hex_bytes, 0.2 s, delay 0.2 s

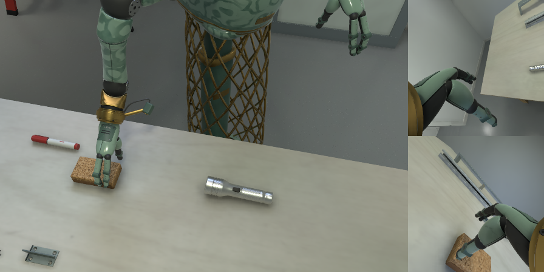R -221 706 426, -6 97 -23, -22 -24 -95, 79, tips 13 -7 104, 18 85 106, 3 86 105. L 268 444 579, 0 100 0, -54 0 84, 81, tips 13 10 103, 18 -89 104, 3 -89 105. Camera 1675, 0 80 60, 100 0 0

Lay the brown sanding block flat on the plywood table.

7757EC7FD8078087E603B800800800800800800800800800800800800800800800000800800800800800800800800800
